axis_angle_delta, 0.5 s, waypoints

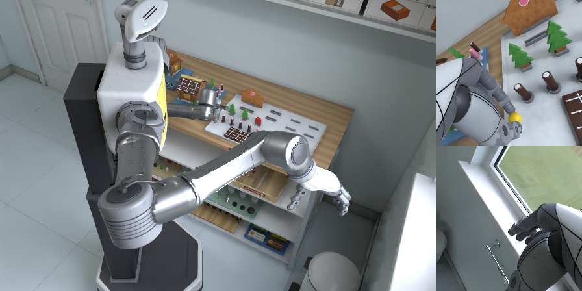R 543 -444 495, 0 0 -100, 100 0 0, 104, tips 9 -10 133, 25 112 135, 7 113 135, -11 113 131. L 333 428 45, 1 0 -100, -28 -96 0, 3, tips 16 -37 133, 18 -65 134, 7 -47 71, -11 -45 62. Base. Camera 251 -1039 1265, 5 72 -69, 100 -3 4

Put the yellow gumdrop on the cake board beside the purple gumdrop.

right position: 0.0 0.0 0.0; thumb: 0.0 0.0 0.0
left position: 0.0 0.0 2.6; rotation: 0.46 0.84 0.29 0.1; gripper: 0.0; thumb: 0.0 -0.7 -0.2; index: 0.1 0.7 -0.2; middle: 0.0 -0.2 -0.3; ring: 0.0 -0.2 -0.2
base: 0.0 0.0 0.0
